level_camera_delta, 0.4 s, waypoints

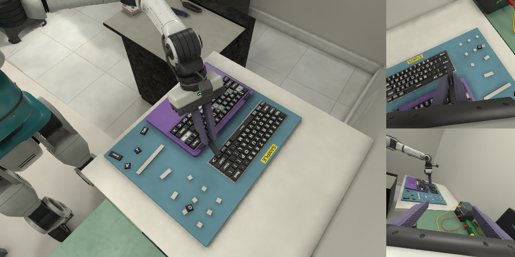R -424 442 -29, 93 19 31, 35 -29 -89, 128. L 28 617 339, 21 92 -34, -85 0 -53, 16. Base. Camera 1559, -2 86 51, 100 2 0

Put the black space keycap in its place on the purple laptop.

R500500500 L497500560498551500498 B500500500
